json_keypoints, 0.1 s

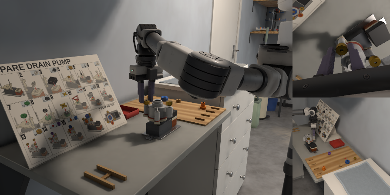R 660 4 124, 1 0 -100, -66 -75 -1, 29. Base. Camera 419 858 363, 26 -93 -26, -96 -27 1
{"arm": {"points": [658.9, 3.8, 243.9, 676.0, 22.1, 124.1, 643.9, -14.3, 123.8]}, "base": [0.0, 0.0, 0.000]}

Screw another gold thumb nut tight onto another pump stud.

{"arm": {"points": [658.5, 3.5, 246.4, 675.8, 27.9, 126.5, 643.0, -20.4, 126.2]}, "base": [-0.1, 0.0, 0.000]}
